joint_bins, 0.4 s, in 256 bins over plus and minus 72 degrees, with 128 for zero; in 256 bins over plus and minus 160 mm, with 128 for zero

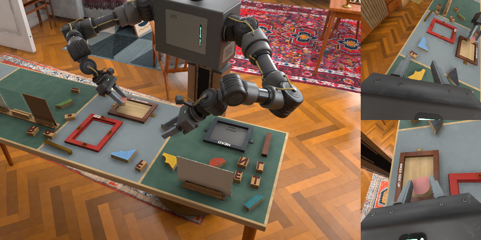R joints 65 48 -69 112 -71 18 -139, 412 -166 72, -26 62 -74, 92 39 0, 42. L joints 65 49 -47 102 -69 4 -109, 588 213 185, 32 -69 -65, -91 -42 -1, 54. Torso joints 724. Base. Camera 1334 754 959, -66 -43 -62, -55 84 0

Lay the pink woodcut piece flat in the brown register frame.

140 119 112 121 128 136 116 85 130 105 116 100 131 127 105 125 128 128 128 128
